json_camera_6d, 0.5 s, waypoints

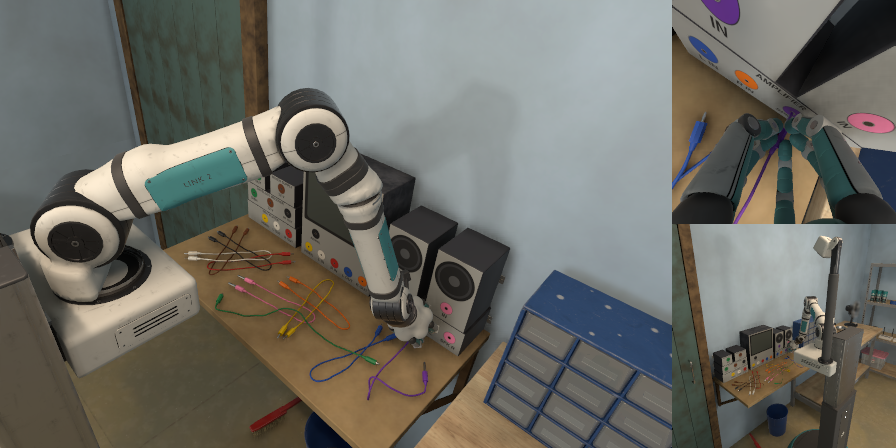R 208 256 1083, 39 39 84, 53 65 -55, 15, tips 0 -16 147, 15 -5 147, 9 12 147, -8 14 147, -15 -7 146. Base. Camera 853, 7 -83 -55
{"arm": {"position": [0.208, 0.256, 1.083], "rotation": [0.754, -0.656, -0.041, 0.532, 0.645, -0.548], "gripper": 0.015, "thumb": [0.000, -0.016, 0.147], "index": [0.015, -0.005, 0.147], "middle": [0.009, 0.012, 0.147], "ring": [-0.008, 0.014, 0.147], "little": [-0.015, -0.007, 0.146]}, "base": [0.000, 0.000, 0.000]}

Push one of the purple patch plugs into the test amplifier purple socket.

{"arm": {"position": [0.209, 0.255, 1.084], "rotation": [0.753, -0.657, -0.041, 0.533, 0.645, -0.548], "gripper": 0.013, "thumb": [0.000, -0.015, 0.146], "index": [0.014, -0.005, 0.147], "middle": [0.009, 0.012, 0.147], "ring": [-0.012, -0.003, 0.139], "little": [-0.010, 0.010, 0.140]}, "base": [0.000, 0.000, 0.000]}
